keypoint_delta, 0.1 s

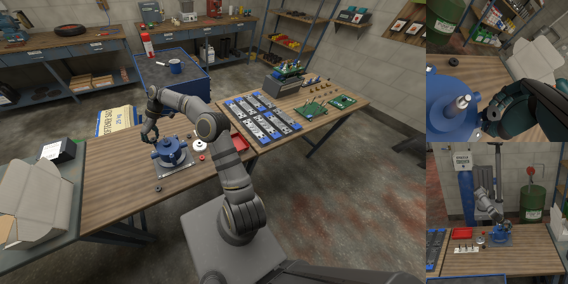R -285 521 437, 1 100 0, -66 1 -75, 23, tips 12 21 105, 20 56 105, 5 57 106. Base. Camera 659, 0 78 63, 100 0 0

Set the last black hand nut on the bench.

R487489497490500488510500511t500513497i499496499m500494498 B500500500
